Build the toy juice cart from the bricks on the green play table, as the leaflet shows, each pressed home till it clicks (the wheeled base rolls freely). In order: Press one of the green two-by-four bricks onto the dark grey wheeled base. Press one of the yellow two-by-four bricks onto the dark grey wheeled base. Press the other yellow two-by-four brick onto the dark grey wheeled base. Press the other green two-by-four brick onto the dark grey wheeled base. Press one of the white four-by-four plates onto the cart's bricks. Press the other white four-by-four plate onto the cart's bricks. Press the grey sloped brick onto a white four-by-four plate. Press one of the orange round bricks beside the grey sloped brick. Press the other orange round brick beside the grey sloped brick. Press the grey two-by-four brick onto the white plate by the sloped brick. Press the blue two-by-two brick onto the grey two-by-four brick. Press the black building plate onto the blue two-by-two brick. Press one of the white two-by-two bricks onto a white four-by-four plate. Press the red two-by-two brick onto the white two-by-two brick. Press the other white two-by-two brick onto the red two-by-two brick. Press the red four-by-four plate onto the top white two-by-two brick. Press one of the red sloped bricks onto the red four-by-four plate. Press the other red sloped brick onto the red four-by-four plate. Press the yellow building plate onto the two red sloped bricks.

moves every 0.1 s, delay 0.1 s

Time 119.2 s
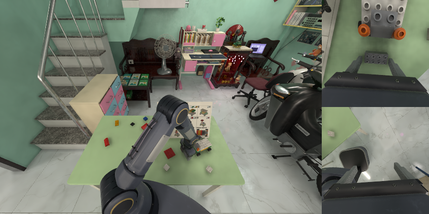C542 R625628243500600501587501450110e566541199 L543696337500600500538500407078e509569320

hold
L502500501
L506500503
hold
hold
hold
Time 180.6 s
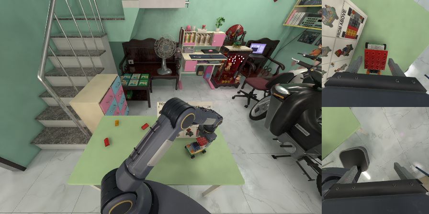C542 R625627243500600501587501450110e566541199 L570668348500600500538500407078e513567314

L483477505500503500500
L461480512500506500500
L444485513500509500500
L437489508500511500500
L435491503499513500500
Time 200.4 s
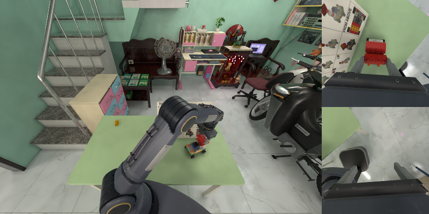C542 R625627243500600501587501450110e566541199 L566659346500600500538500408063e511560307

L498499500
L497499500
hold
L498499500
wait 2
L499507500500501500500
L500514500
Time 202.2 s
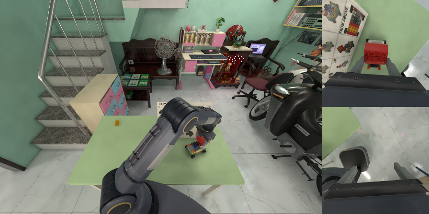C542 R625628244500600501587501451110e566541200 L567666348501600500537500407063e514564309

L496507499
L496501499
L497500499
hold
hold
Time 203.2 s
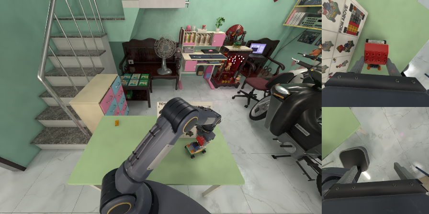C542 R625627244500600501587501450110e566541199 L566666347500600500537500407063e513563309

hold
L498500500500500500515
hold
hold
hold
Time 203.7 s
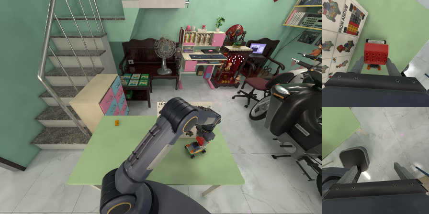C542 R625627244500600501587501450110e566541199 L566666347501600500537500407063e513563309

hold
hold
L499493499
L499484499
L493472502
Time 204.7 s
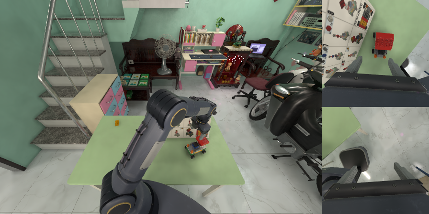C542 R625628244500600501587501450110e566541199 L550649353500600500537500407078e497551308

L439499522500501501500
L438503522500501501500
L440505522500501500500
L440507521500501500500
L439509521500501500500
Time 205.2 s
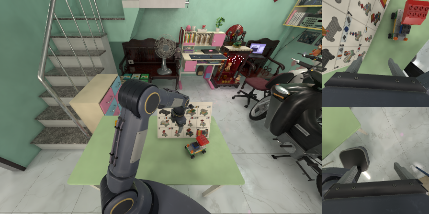C542 R625628244500600501587501451110e566541199 L519650365500600500535500406078e479547313

L439511521e477501510
L441511521500501500500
L441512522
L441513521
L440514522
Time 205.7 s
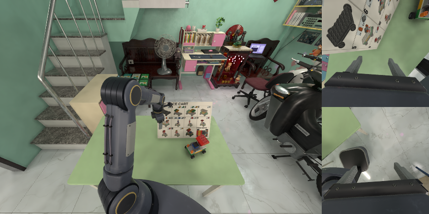C542 R625628243500600501587501450110e566541199 L485657377500600500534500406078e467549319

L442514521500501500500
L441515521
L442515521501501501500
L441516521501501501500
L443516520
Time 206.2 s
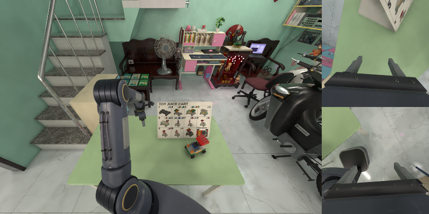C542 R625628243500600501587501451110e566541199 L458664387500600500532500405078e455557328

L443517521500501500500e480523519
L443517521e480526520
L442518521501501500500
L442519521
L443520520
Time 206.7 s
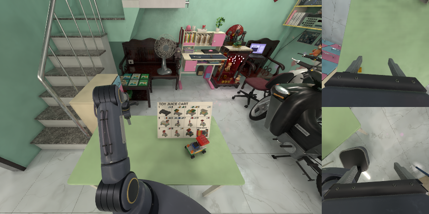C542 R625627243500600501587501451110e567541199 L428674398500600500530500405078e443571338

L443521521500501500500
L445521520
L451520518
L462517513
L477512508
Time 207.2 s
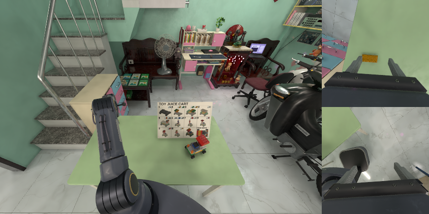C542 R625627243500600501587501451110e567541199 L399686409501600499529499404078e430594345

hold
L499500501
hold
hold
L500513499501501500500
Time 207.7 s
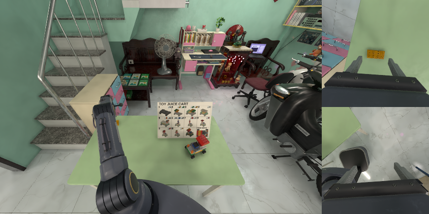C542 R625627243500600500587500450110e567541199 L397687410500600499529499404078e429598346

L501525499
L501527498
L501517500
L501508499
hold
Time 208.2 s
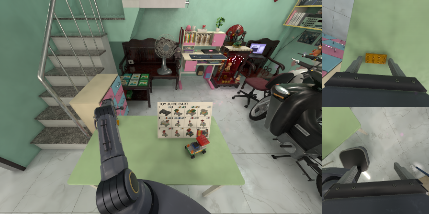C542 R625627243500600500587500450110e567541199 L397697410500600500529500404078e428604347

L500499499
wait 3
L501498499
L502498499
hold
hold
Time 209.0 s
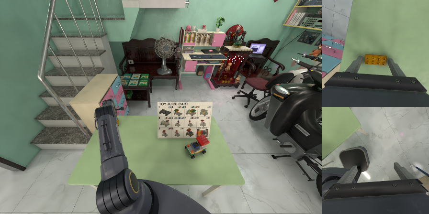C542 R625627243500600500587500450110e567541199 L397697410500600500529500404078e428604347

L500499499
hold
L500499499500500500474
hold
hold
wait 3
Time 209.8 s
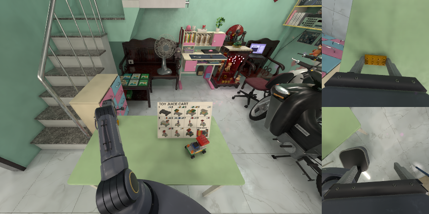C542 R625627243500600500587500450110e567541199 L397697410500600500529500404063e428604347

L500493499
L500483499
L511476493
L530477482
L546480473500499501500e526445490
L554482468e530447487
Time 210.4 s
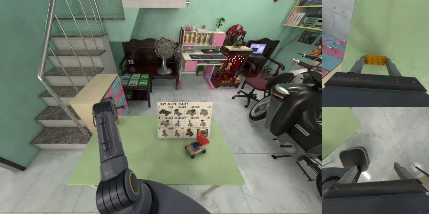C542 R625627243500600500587500450110e567541199 L408688404500600501529501404063e434586344

L555483468499499500500e528455485
L555484468e527460484
L556484469499499499500
L557485470
L558485471500499500500
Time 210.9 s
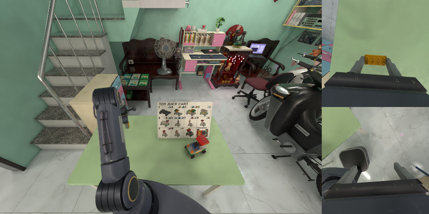C542 R625628243500600500587500450110e567541199 L434681390500600500531500405063e448565335

L558485472500499500500
L558485472
L558486474499499500500
L559486475
L559486476500499500500e530486482
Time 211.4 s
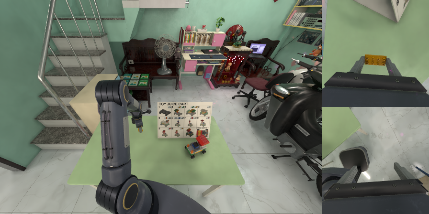C542 R625628243500600500587500450110e566541199 L465674376500600500532500405063e462554325

L559487477e530488482
L561487477500499499500e530491483
L560487479
L561487479499499500500
L560488481
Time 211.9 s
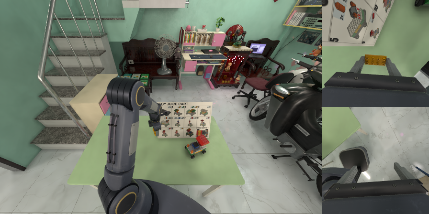C542 R625628244500600500587500450110e566541199 L499666364500600500534500406063e478549316

L562488482500499500500
L563488483
L563488484500499499500
L563489485e533508487
L563490485500499499500
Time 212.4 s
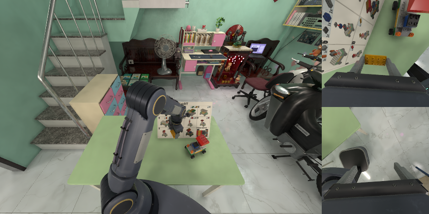C542 R625627243500600500587500450110e566541199 L532660355500600500536500407063e494551310

L561491487
L563492488
L560495489500499500500
L555498489
L541502492
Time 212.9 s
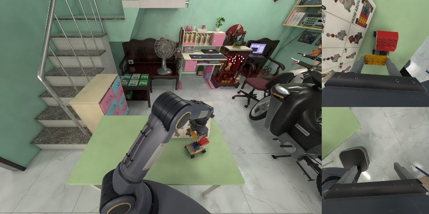C542 R625627244500600501587501450110e566541199 L561657350499600500537500407063e512560306

L523507496
L510508498
hold
hold
L499499500
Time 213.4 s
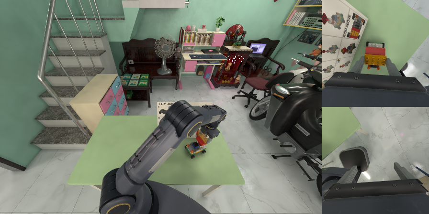C542 R625627243500600501587501451110e566541199 L571660348500600500537500407063e516564306

hold
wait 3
L497499500
hold
hold
hold
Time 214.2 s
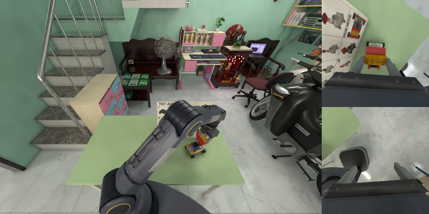C542 R625627243500600501587501450110e566541199 L570660348500600500537500407063e516564306

L499501500
L499502500
L499503500
L498503499
L498503499
L498505499
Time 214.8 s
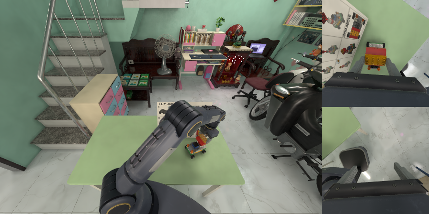C542 R625627244500600501587501450110e566541199 L570661348500600500537500407063e516564307

L499511499500499500500
L498517499
L497518499
L497514499
L497505499
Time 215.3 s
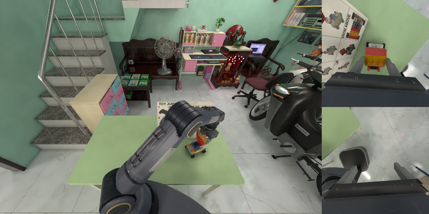C542 R625628244500600501587501451110e566541200 L571663349501600501538500407063e517565307

L497500499
L497498499
hold
hold
hold
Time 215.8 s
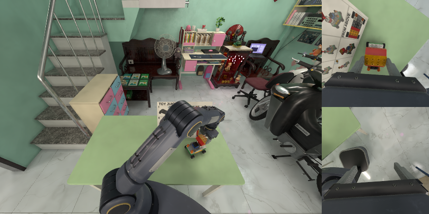C542 R625627243500600501587501450110e566541199 L570662348500600500538500407063e516565307

L499498500500500500514
L499498500500500500509
hold
L499499499
hold
L499495499
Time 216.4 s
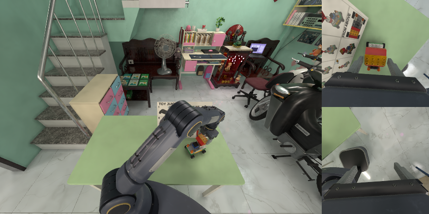C542 R625627243500600501587501450110e566541199 L570662348500600500538500407072e516565307

L499489500
L499489500
hold
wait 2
L499499499500500500466
hold
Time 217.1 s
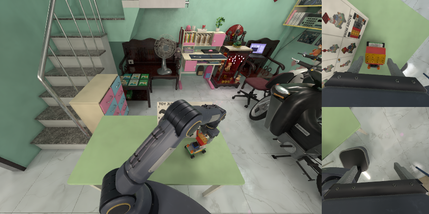C542 R625627243500600501587501450110e566541199 L570659348500600500538500407072e515564306

hold
hold
hold
hold
hold
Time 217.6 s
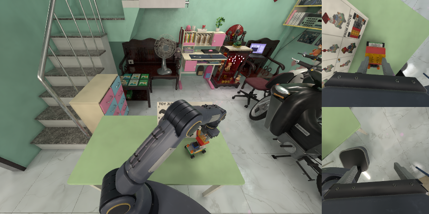C542 R625627243500600501587501450110e566541199 L570659348499600500538500407038e515564306

L498500500
L497501499
L497502499
L499505499e504502498
L499511500
L498517499
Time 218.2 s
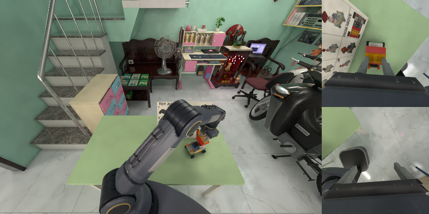C542 R625628244500600501587501451110e566541200 L570660349500600500538500407038e516564306

L497517499
L496514499
L496504499
L496496499
L498494499
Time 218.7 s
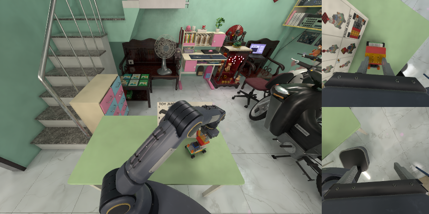C542 R625628244500600500587501450110e566541199 L570660348499600500538500407038e516564306

hold
hold
hold
L494492496500500499540
L487484491500500499540
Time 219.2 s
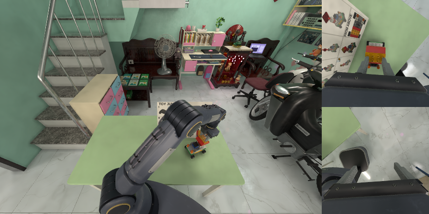C542 R625627243500600501587501450110e566541199 L570659348499600500538500407038e515562305

L478471485500500500540
L472463481500500500540
L468456477500500500540
L466456477500500500537
L470462480
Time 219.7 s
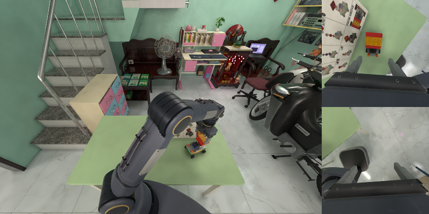C542 R625628243500600501587501451110e566541199 L557641339501600500538500407090e498546296

L477471484e474484484
L486482490
hold
hold
L499500500
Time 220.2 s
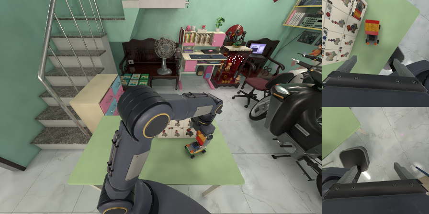C542 R625627244500600501587501450110e566541199 L550631334500600500538500407110e491542292

hold
hold
hold
hold
hold
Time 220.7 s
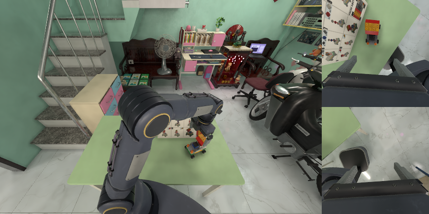C542 R625627244500600501587501450110e566541199 L549631334500600500538500407110e491542292

hold
hold
hold
hold
hold
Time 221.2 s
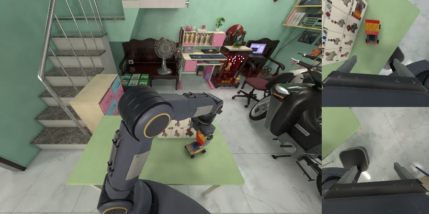C542 R625627244500600501587501450110e566541199 L550631334500600500538500407110e491542292

done
